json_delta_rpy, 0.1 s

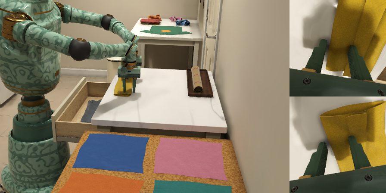R 556 -71 847, 0 0 -100, -100 -7 0, 38. L 540 125 847, 0 1 -100, -100 -7 0, 37. Base. Camera 791 -1621 1461, -9 92 -38, 99 11 2

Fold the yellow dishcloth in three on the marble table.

{"right": {"position": {"x": -0.8, "y": -0.2, "z": -0.6}}, "left": {"position": {"x": -0.2, "y": 0.0, "z": -0.9}}}
